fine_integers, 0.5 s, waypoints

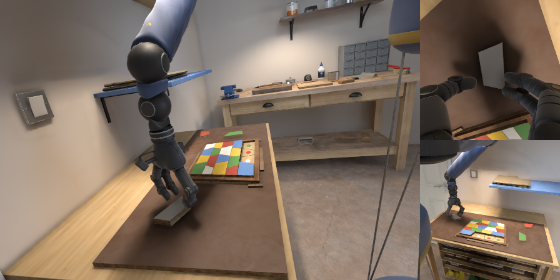R 799 -114 52, -1 0 -100, 59 -80 0, 49, tips 0 -37 160, 15 35 161, -15 35 161. Base. Camera 718 420 388, -6 -94 -32, -98 11 -16
79907,-11382,5227,-29826,-9804,140,4932,0,-3670,16013,1517,3523,16125,-1517,3503,16146,0,0,0

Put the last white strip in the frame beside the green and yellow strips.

81452,-10692,4495,-28919,-12345,-2,4974,0,-3645,16004,1517,3549,16135,-1517,3531,16156,0,0,0
